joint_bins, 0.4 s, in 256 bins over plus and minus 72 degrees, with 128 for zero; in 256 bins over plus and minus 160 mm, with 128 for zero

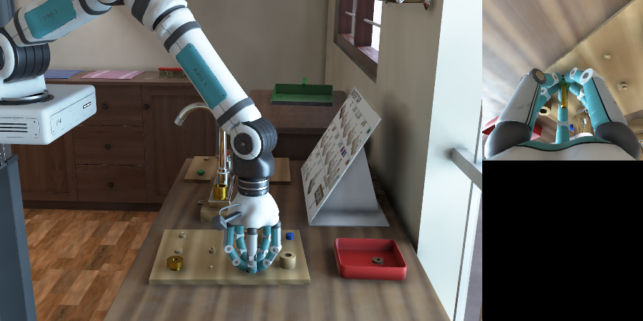R joints 24 57 83 0 40 -116, 617 -248 831, 0 0 -100, -3 100 0, 19, tips 0 -16 147, 17 -5 147, 12 15 147, -10 15 147, -14 -4 147. Torso joints 737. Base. Camera 678 -1242 1352, -8 95 -30, 100 8 0

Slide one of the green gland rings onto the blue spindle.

128 128 128 128 128 128 8 128 125 130 131 126 130 130 131 130 126 132 131 125 127 130 128 128 128 128
